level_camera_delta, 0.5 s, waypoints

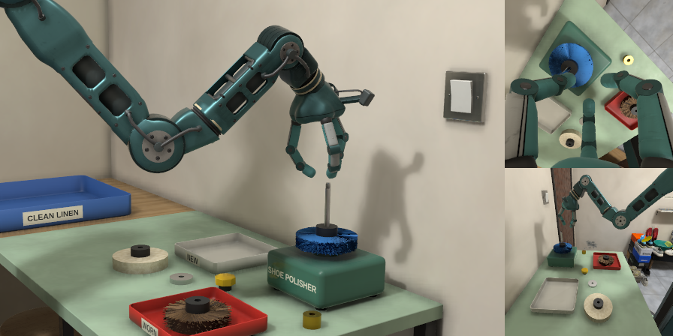R 136 222 1281, 17 98 3, -69 15 -71, 38, tips 0 -29 151, 23 13 150, -23 13 151. Base. Camera 479, 0 17 99, 100 -1 0

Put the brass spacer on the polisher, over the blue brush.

R479547415508518466508t500496501i504503502m495503502 B500500500
